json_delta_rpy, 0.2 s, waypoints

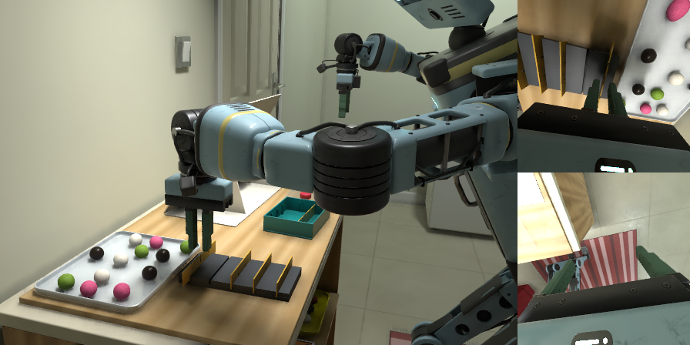R 402 -459 215, -1 -1 -100, 0 -100 1, 110. L 569 340 71, 0 0 -100, 100 -3 0, 16. Base. Camera 261 1066 423, 26 -93 -27, -96 -27 2

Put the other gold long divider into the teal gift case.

{"right": {"position": {"x": 0.0, "y": 0.0, "z": -0.1}}, "left": {"position": {"x": 0.1, "y": -1.4, "z": -12.0}}}
